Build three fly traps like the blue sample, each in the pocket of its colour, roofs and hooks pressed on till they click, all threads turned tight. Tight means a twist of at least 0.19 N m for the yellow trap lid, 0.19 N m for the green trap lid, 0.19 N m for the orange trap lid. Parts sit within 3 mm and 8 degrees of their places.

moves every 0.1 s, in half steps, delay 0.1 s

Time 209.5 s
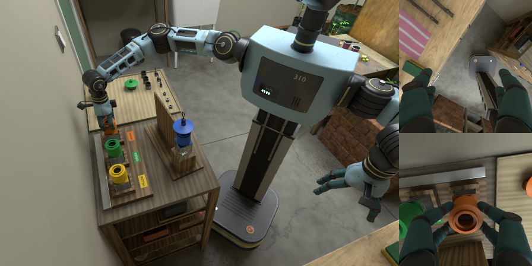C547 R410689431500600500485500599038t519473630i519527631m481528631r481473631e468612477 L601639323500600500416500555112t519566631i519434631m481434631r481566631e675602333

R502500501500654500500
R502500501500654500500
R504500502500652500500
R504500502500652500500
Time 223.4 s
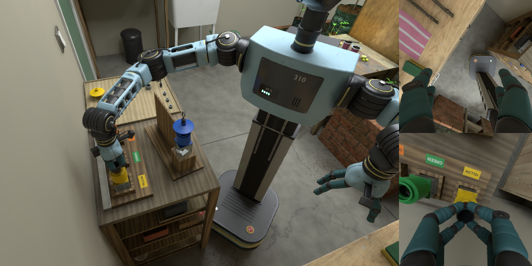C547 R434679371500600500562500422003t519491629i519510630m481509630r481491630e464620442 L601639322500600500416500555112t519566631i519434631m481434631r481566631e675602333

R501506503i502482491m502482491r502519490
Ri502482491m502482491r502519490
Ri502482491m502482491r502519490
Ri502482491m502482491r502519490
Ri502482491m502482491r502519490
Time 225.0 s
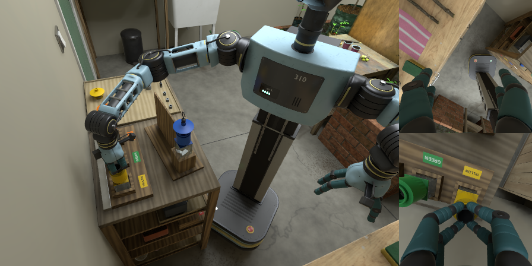C547 R434682371499600500562500422003t519491629i519510629m481509630r481491630e464621441 L602639323500600500416500555112t519566631i519434631m481434631r481566631e675602333

Ri502482491m502482491r502519490
Ri502482491m502482491r502519490
Ri502482491m502482491r502519490
R502500501i502482491m502482491r502519490
R502498501i502482491m502482491r502519490
R500496500i502482491m502482491r502519490
R500498500i502482491m502482491r502519490
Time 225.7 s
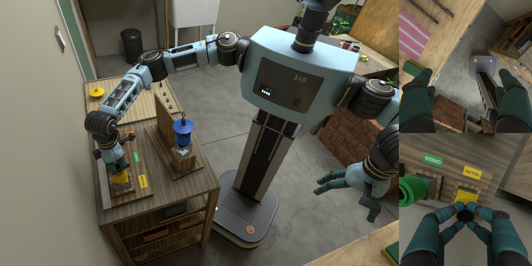C547 R434682371500600500562500422003t519491629i519510629m481509630r481491630e464621442 L601639322500600500416500555112t519566631i519434631m481434631r481566631e675603333

R502502501i502482491m502482491r502519490
R501506503i502482491m502482491r502519490
R501508503i502482491m502482491r502519490
R501512503i502482491m502482491r502519490
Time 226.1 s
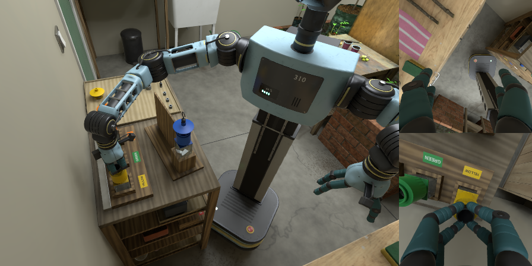C547 R434682371500600500562500422003t519491629i519510629m481509630r481491630e464621441 L601639322500600500416500555112t519566631i519434631m481434631r481566631e675602333

R501500503i503482491m503482491r502519490
Ri503482491m503482491r503519490
Ri503482491m503482491r503519490
Ri503482491m503482491r503519490
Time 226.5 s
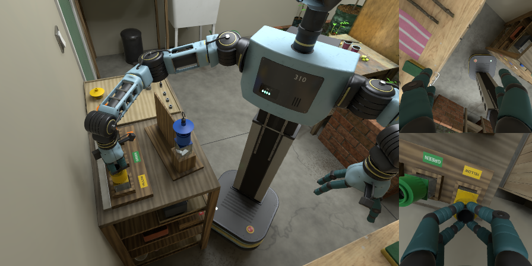C547 R434682371500600500562500422003t519491629i519510629m481509630r481491630e464621441 L601639322500600500416500555112t519566631i519434631m481434631r481566631e675603333

Ri503482491m503482491r503519490
Ri503482491m503482491r503519490
Ri503482491m503482491r503519490
R502492501i503482491m503482491r503519490
R502478501i503482491m503482491r503519490
R502468501i503482491m503481491r503519490
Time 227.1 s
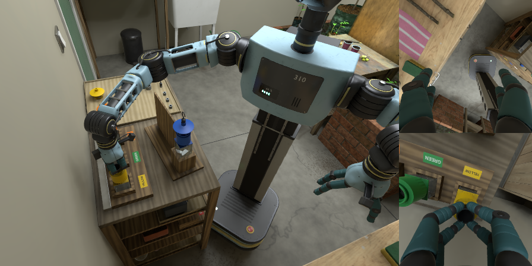C547 R434681371500600500562500422003t519491629i519510629m481509630r481491630e464621441 L601639322500600500416500555112t519566631i519434631m481434631r481566631e675603333

R501464503i503482491m503481491r503519490
R503470503i503482491m503481491r503519490
R501476503t498511496i503482491m503481490r503519490
R501484503i503482491m503481490r503519490
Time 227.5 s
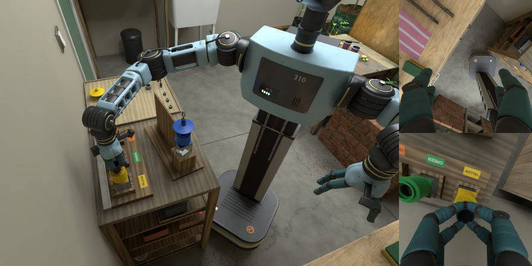C547 R434676371500600500562500422003t519491629i519510629m481509630r481491630e464619442 L601639322500600500416500555112t519566631i519434631m481434631r481566631e675602333

Ri503482491m503481490r503519490
Ri503482491m503481490r503519490
Ri503482491m503481490r503519490
Ri503482491m503481490r503519490
Ri503482491m503481490r503519490
Rt498511495i503482491m503481490r503519490
R502506501i503482491m503481490r503519490
R502518501i503482491m503481490r503519490
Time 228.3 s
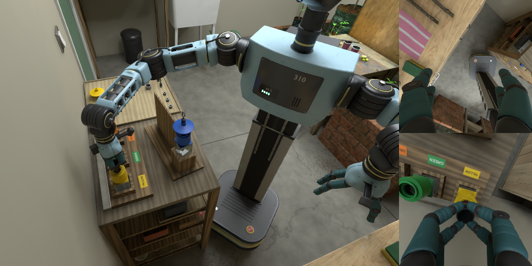C547 R434675371500600500562500422003t519490630i519510630m481509630r481491630e463619442 L601639322500600500416500555112t519566631i519434631m481434631r481566631e675602333

R502528501i503482491m503481490r503519490
R501528503i503482491m503481490r503519490
R501520503i503482491m503481490r503519490
R501512503i503482491m503481490r503519490
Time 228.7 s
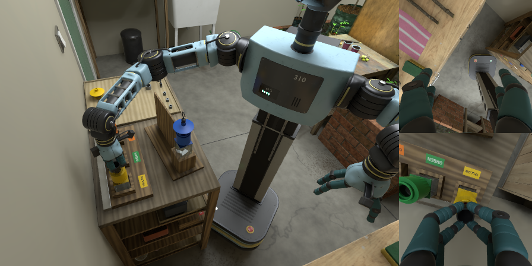C547 R434678371500600500562500422003t519490630i519510630m481509630r481491630e464620441 L601639322500600500416500555112t519566631i519434631m481434631r481566631e675602333

Ri503482491m503481490r503519490
Ri503482492m503481490r503519490
Ri503482492m503481490r503519490
Ri503482491m503481490r503519490
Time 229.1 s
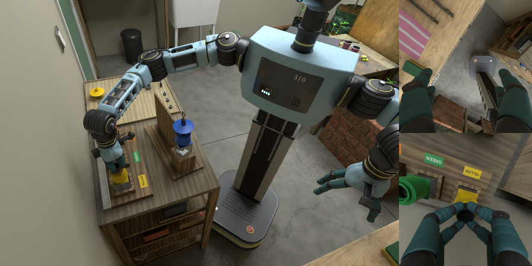C547 R434680371500600500562500422003t519490630i519510630m481509630r481491630e464620441 L601639322500600500416500555112t519566631i519434631m481434631r481566631e675602333

Ri503482491m503481490r503519490
Ri503482491m503481490r503519490
R504500502i503482491m503481490r503519490
R504504502i503482491m503481490r503519490
R504508502i503482491m503481490r503519490
R501512503i503482491m503481490r503519490
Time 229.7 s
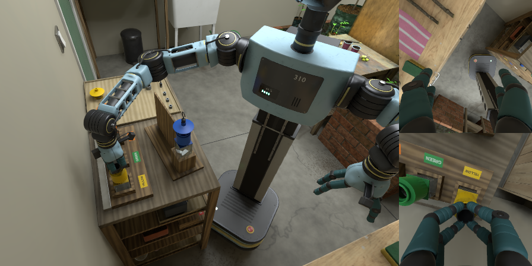C547 R434681371500600500562500422003t519490630i519510630m481509630r481491630e464621442 L601639322500600500416500555112t519566631i519434631m481434631r481566631e675602333

R501512503i503482491m503481490r503519490
R501510503i503482491m503481490r503519490
R501512503i503482491m503481490r503519490
R499500502i503482491m503481490r503519490
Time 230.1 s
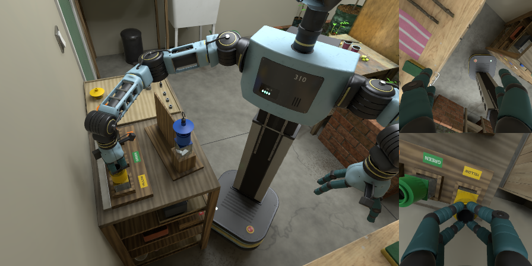C547 R434682371500600500562500422003t519490630i519510630m481509630r481491630e464621441 L602639323500600500416500555112t519566631i519434631m481434631r481566631e675602333

Ri503482491m503481490r503519490
Ri503482491m503481490r503519490
Ri503482491m503481490r503519490
R501500503i503482491m503481490r503519490
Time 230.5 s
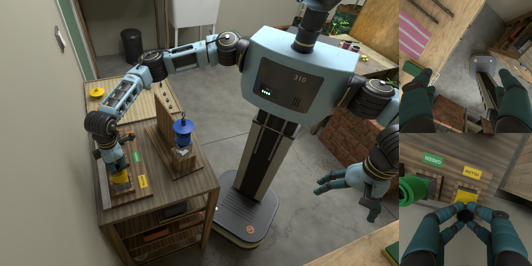C547 R434681371500600500562500422003t519490630i519510630m481509630r481491630e464621441 L601639322500600500416500555112t519566631i519434631m481434631r481566631e675603333

Ri503482491m503481490r503519490
Ri503482491m503481490r503519490
R501498503i503482491m503481490r503519490
R499496502t498511494i503482491m503481490r503519490
R499500502i503482491m503481490r503519490
R500504500i503482491m503481490r503519490
R502506501i503482491m503481490r503518490
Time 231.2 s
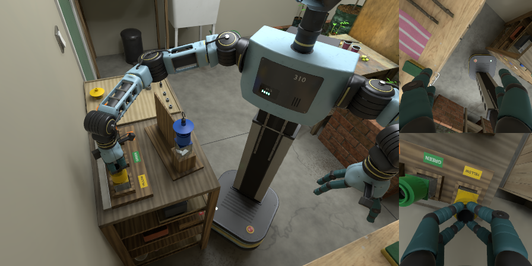C547 R434681371500600500562500422003t519490629i519510630m481509630r481491630e464621441 L601639322500600500416500555112t519566631i519434631m481434631r481566631e675603333

R502510501i503482491m503481490r503518490
R502512501i503482491m503482490r503519490
R499500502i503483491m503482490r503519490
R501500503i503483492m503482491r503519491
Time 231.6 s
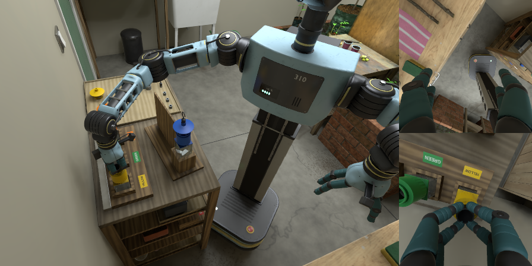C547 R434682371500600500562500422003t519490629i519509630m481509630r481491630e464621441 L602639323500600500416500555112t519566631i519434631m481434631r481566631e675602333

Ri503483492m503482491r503519491
Ri503483491m503482490r503519490
Ri503483491m503482490r503519490
Ri503483491m503482490r503519490
R502498501i503483491m503482490r503519490
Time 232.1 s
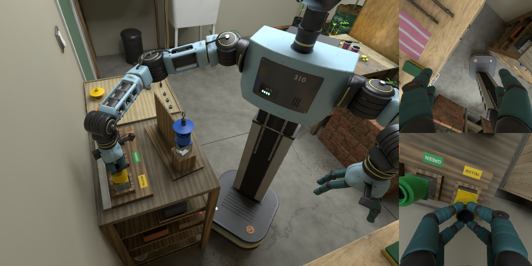C547 R434682371500600500562500422003t518490629i519509630m481509630r481491630e464621441 L601639322500600500416500555112t519566631i519434631m481434631r481566631e675603333

R502488501i503483491m503482490r503519490
R502474501i503483491m503482490r503519490
R501466503i503483491m503482490r503519490
R503466503i503483491m503482490r503519490
R503472503i503483491m503481490r503519490
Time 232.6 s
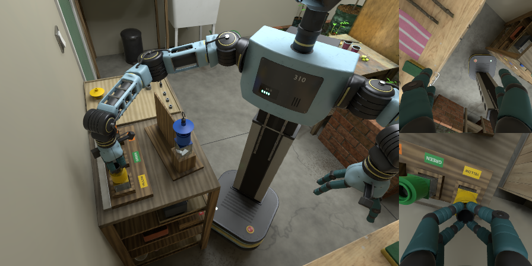C547 R434679371500600500562500422003t518490629i519509630m481509630r481491630e464620442 L601639322500600500416500555112t519566631i519434631m481434631r481566631e675602333

R501478503i503483491m503481490r503519490
Ri503483491m503481490r503519490
Ri503483491m503482490r503519490
Ri503483491m503482490r503519490
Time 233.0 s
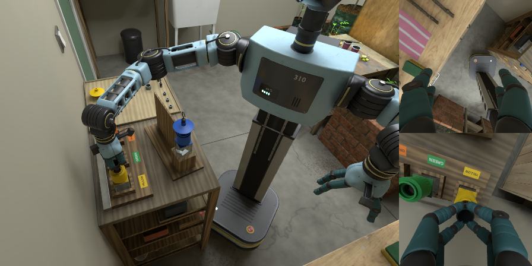C547 R434675371500600500562500422003t518490629i519509630m481509630r481491630e463619442 L601639322500600500416500555112t519566631i519434631m481434631r481566631e675602333

R502498501i503483491m503481490r503519490
Ri503483491m503481490r503519490
Ri503483491m503481490r503519490
Ri503483491m503482490r503519490
R501510503i503483491m503482490r503519490
R502522501i503483491m503481490r503519490
R504528502i503483491m503481490r503519490
